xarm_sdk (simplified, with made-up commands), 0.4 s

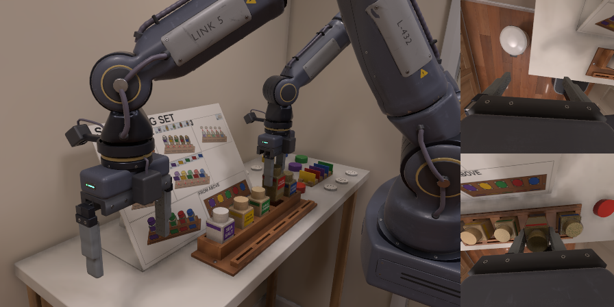R 415 28 103, 0 0 -100, -5 -100 0, 45. L 398 516 157, 0 0 -100, 0 -100 0, 110. Base. Camera 59 808 427, 51 -81 -29, -84 -54 3
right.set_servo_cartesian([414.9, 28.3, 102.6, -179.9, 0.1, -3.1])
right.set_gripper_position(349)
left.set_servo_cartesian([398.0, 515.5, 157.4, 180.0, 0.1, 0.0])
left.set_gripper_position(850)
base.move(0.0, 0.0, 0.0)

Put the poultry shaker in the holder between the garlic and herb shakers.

right.set_servo_cartesian([415.3, 27.2, 96.9, -179.9, 0.1, -3.2])
right.set_gripper_position(273)
left.set_servo_cartesian([397.9, 515.7, 157.3, 180.0, 0.1, 0.0])
base.move(0.2, -0.1, 0.0)
